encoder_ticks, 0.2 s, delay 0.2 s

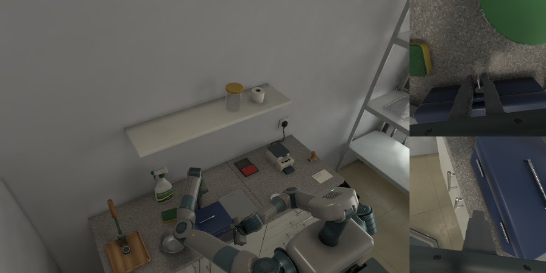R joints 54 6 -84 120 -150 91 36, 454 165 51, 37 37 -85, 87 -45 18, 0. L joints 66 22 -64 67 -113 104 40, 695 194 47, -15 4 -99, 0 -100 -5, 18. Torso joints 771. Camera -222 669 1500, 66 -37 -66, -49 -87 1
2657,2117,1094,3408,343,3086,2457,0,2804,2296,1316,2814,762,3231,2505,18,771

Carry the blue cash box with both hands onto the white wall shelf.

2656,2117,1093,3400,342,3079,2453,0,2854,2346,1265,2847,858,3175,2375,18,771
